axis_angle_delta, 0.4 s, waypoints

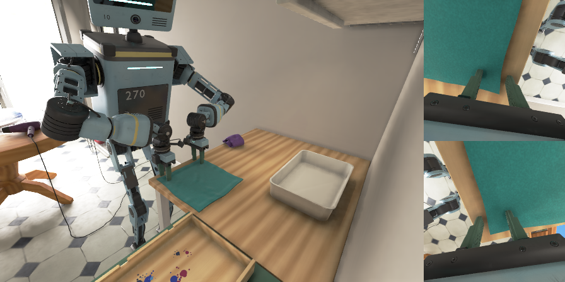R 343 -88 14, 3 0 -100, 100 -3 3, 44. L 345 110 14, 4 0 -100, -100 3 -4, 45. Base. Camera 968 -487 510, -61 68 -41, 74 67 2

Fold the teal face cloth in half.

right position: 0.0 0.0 -0.1; rotation: -0.18 0.98 -0.06 0.6; gripper: 0.4
left position: -0.1 -0.1 -0.3; rotation: -0.04 0.98 -0.19 0.7; gripper: 0.5
base: 0.0 0.0 0.0
